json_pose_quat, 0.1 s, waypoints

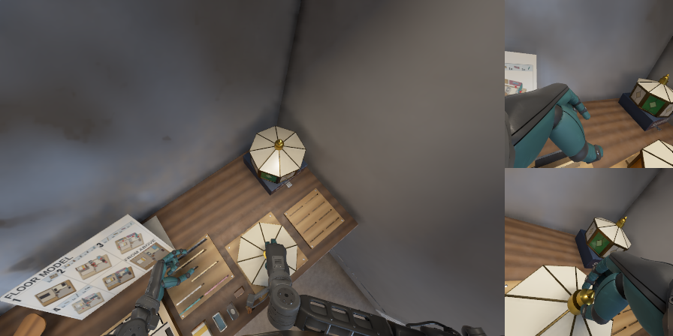R 187 -66 954, 4 0 -100, 99 -14 4, 18, tips 12 30 123, 24 65 125, 6 62 123, -10 40 61. L 199 215 988, 27 -69 -67, -93 -36 0, 32, tips 15 -14 124, 15 -79 126, 6 -44 74, -10 -40 66. Base. Head -7 69. Camera 215 -7 1739, 36 -4 -93, -12 -99 0
{"right": {"position": [0.187, -0.066, 0.954], "rotation": [0.012, 0.756, 0.655, 0.017], "gripper": 0.018, "thumb": [0.012, 0.030, 0.123], "index": [0.024, 0.065, 0.125], "middle": [0.006, 0.062, 0.123], "ring": [-0.010, 0.040, 0.061]}, "left": {"position": [0.199, 0.215, 0.988], "rotation": [0.231, 0.755, -0.515, 0.335], "gripper": 0.032, "thumb": [0.015, -0.014, 0.124], "index": [0.015, -0.079, 0.126], "middle": [0.006, -0.044, 0.074], "ring": [-0.010, -0.040, 0.066]}, "base": [0.000, 0.000, 0.000], "head": [-0.118, 1.200]}

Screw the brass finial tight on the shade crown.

{"right": {"position": [0.189, -0.064, 0.956], "rotation": [0.019, 0.939, 0.342, 0.008], "gripper": 0.004, "thumb": [0.018, 0.046, 0.119], "index": [0.023, 0.054, 0.123], "middle": [0.006, 0.056, 0.121], "ring": [-0.010, 0.040, 0.058]}, "left": {"position": [0.199, 0.215, 0.987], "middle": [0.006, -0.044, 0.075]}, "base": [0.000, 0.000, -0.001], "head": [-0.113, 1.196]}
